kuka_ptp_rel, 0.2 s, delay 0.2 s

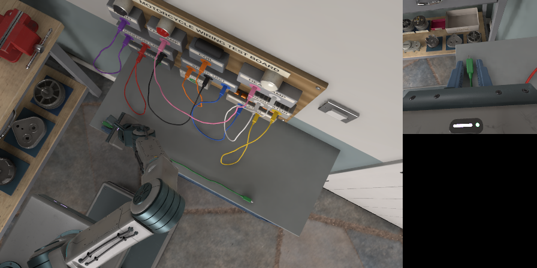R joints 38 56 39 122 -139 -24 42, 470 134 18, 1 74 -67, 100 -2 -1, 23. Torso joints 615. Base. Camera 398 -256 1335, 14 7 -99, 45 -89 0

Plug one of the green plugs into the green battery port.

PTP_REL {A1 -0.04, A2 -0.09, A3 -0.06, A4 -0.10, A5 -0.08, A6 -0.20, A7 0.09}
GRIP(0.3)
